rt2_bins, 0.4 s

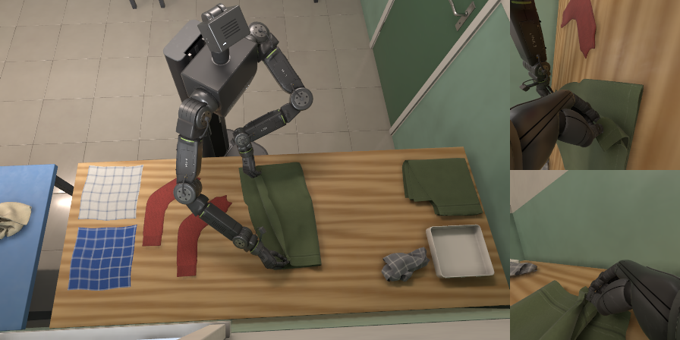R 609 -433 821, 67 46 -58, 69 -66 28, 0, tips 16 43 101, 19 52 106, 4 43 103, -10 42 102, -23 43 92. L 296 -157 817, 44 30 -85, -29 94 18, 0, tips 14 -40 102, 18 -51 106, 3 -49 106, -11 -43 102, -23 -44 92. Base. Camera 595 -645 2217, -20 32 -92, 85 53 0

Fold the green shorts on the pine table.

0 122 124 128 128 128 128 255 128 125 131 128 129 129 128 129 129 128 128 128 128 129 128 122 124 128 132 134 119 255 128 128 128 128 128 128 128 128 128 128 128 128 128 128 128 128 128 128
